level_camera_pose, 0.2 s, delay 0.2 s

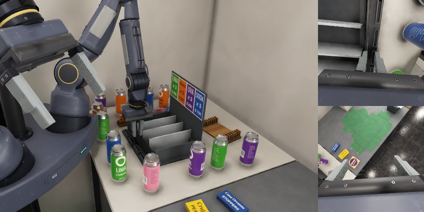R -122 174 355, 57 79 -23, -38 0 -92, 110. L -66 570 891, -1 100 1, -91 0 -43, 17. Base. Camera 1467, 2 45 89, 100 -4 0
R470544339557579477462500408110 L483643473499600501409500457017 B500500500

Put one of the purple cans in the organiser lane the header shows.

L484634473499600501409500458017
